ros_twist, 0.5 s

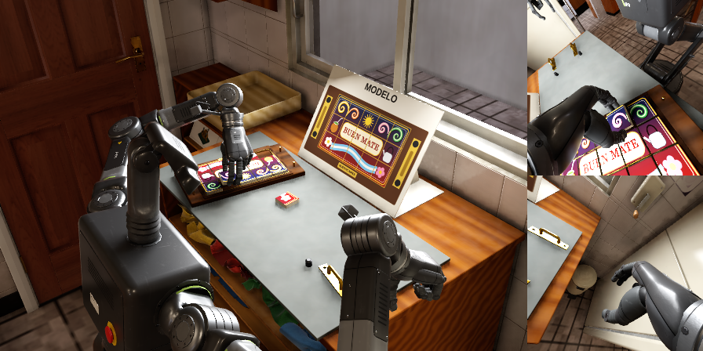R 412 -381 1035, 0 0 -100, 98 -20 0, 58, tips 15 10 125, 24 83 125, 7 83 126, -10 40 66, -22 39 60. L 432 324 942, -14 18 -97, 21 97 15, 43, tips 15 -18 124, 23 -76 125, 6 -76 125, -10 -43 56, -22 -41 51. Base. Camera -189 -882 1811, 44 72 -54, 83 -56 -7

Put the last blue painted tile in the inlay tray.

right_twist: {linear: {x: 0.000, y: 0.000, z: 0.000}, angular: {x: 0.00, y: 0.00, z: 0.00}}
right_gripper: {position: 0.058}
right_thumb: {thumb_x: 0.000, thumb_y: 0.000, thumb_z: 0.000}
right_index: {index_x: 0.000, index_y: 0.000, index_z: 0.000}
right_middle: {middle_x: 0.000, middle_y: 0.000, middle_z: 0.000}
right_ring: {ring_x: 0.000, ring_y: 0.000, ring_z: 0.000}
right_little: {little_x: 0.000, little_y: 0.000, little_z: 0.000}
left_twist: {linear: {x: 0.002, y: -0.003, z: -0.016}, angular: {x: 0.00, y: 0.00, z: 0.00}}
left_gripper: {position: 0.029}
left_thumb: {thumb_x: 0.000, thumb_y: 0.000, thumb_z: 0.000}
left_index: {index_x: 0.000, index_y: 0.000, index_z: 0.000}
left_middle: {middle_x: 0.000, middle_y: 0.000, middle_z: 0.000}
left_ring: {ring_x: 0.000, ring_y: 0.000, ring_z: 0.000}
left_little: {little_x: 0.000, little_y: 0.000, little_z: 0.000}
cmd_vel: {linear: {x: 0.000, y: 0.000}, angular: {z: 0.000}}
